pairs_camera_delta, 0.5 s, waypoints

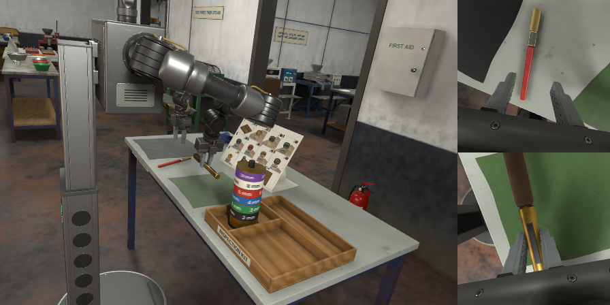R -99 48 1367, -22 83 51, 88 -5 47, 19. L -252 -66 1644, -12 94 33, 73 31 -61, 50. Base. Camera 654, 12 -93 -34

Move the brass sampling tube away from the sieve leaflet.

R: position x=+15 y=+21 z=+39 rotation rx=+0.1 ry=-1.3 rz=-0.4 grip=-19 | L: position x=-10 y=+31 z=+12 rotation rx=+0.1 ry=-1.4 rz=-0.4 grip=-4 | base forward=+0 left=+0 turn_left=+0.0
